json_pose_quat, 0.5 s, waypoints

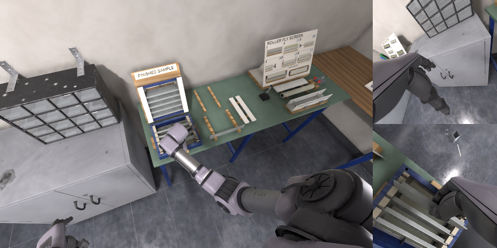R 505 -322 58, 61 -33 -72, -65 32 -69, 2, tips 15 36 124, 21 54 126, 5 51 125, -12 43 56, -28 40 51. L 469 222 217, 0 0 -100, -100 0 0, 96, tips 15 12 123, 26 -105 124, 5 -106 125, -16 -106 122, -40 -102 103. Base. Head -48 58. Camera 206 -51 888, 35 -39 -85, -74 -67 0
{"right": {"position": [0.505, -0.322, 0.058], "rotation": [0.189, -0.486, 0.790, -0.322], "gripper": 0.002, "thumb": [0.015, 0.036, 0.124], "index": [0.021, 0.054, 0.126], "middle": [0.005, 0.051, 0.125], "ring": [-0.012, 0.043, 0.056], "little": [-0.028, 0.040, 0.051]}, "left": {"position": [0.469, 0.222, 0.217], "rotation": [0.000, 0.707, -0.707, 0.000], "gripper": 0.096, "thumb": [0.015, 0.012, 0.123], "index": [0.026, -0.105, 0.124], "middle": [0.005, -0.106, 0.125], "ring": [-0.016, -0.106, 0.122], "little": [-0.040, -0.102, 0.103]}, "base": [0.000, 0.000, 0.000], "head": [-0.838, 1.013]}

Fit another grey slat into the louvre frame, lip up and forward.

{"right": {"position": [0.505, -0.323, 0.056], "rotation": [0.190, -0.485, 0.789, -0.327], "gripper": 0.023, "thumb": [0.015, 0.029, 0.124], "index": [0.022, 0.064, 0.125], "middle": [0.005, 0.072, 0.125], "ring": [-0.011, 0.040, 0.065], "little": [-0.027, 0.038, 0.059]}, "head": [-0.836, 1.013]}
